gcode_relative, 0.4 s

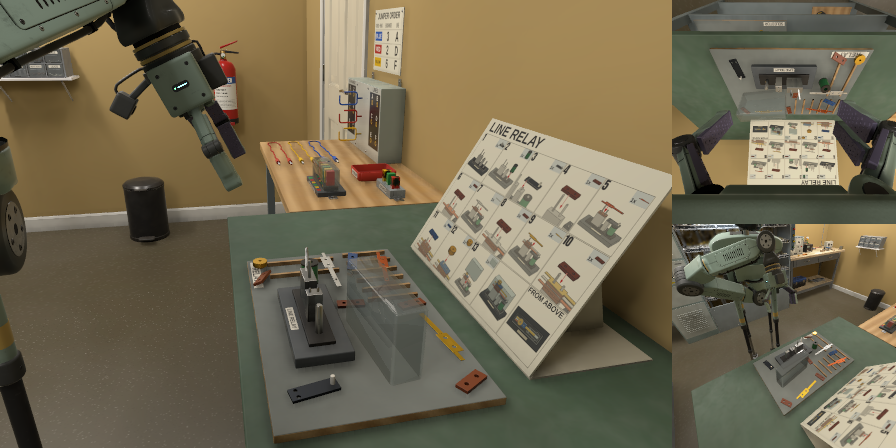R 537 75 1101, 40 12 -91, -28 96 0, 120. Base. Camera 696 -510 1266, -5 93 -37, 100 5 1

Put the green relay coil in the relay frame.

G91 G1 X1.8 Y4.9 Z-4.2 A0.4 B0.3 C-1.0 S79.9
